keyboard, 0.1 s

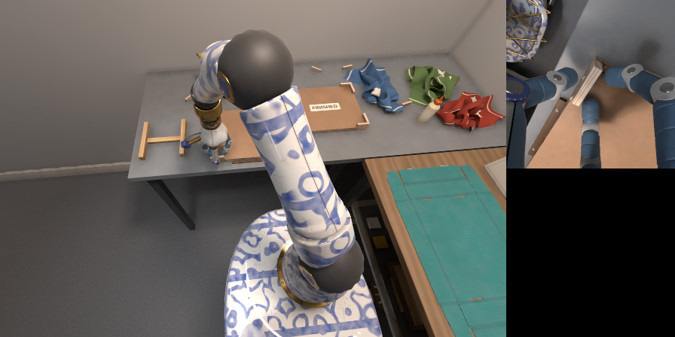R -122 670 434, -1 100 -10, -10 9 99, 29, tips 0 -22 146, 21 12 146, -19 11 146. Base. Head -6 60. Camera 703, 0 87 50, 100 0 0

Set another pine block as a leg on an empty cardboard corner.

> r1 z5 index -2 -1 1
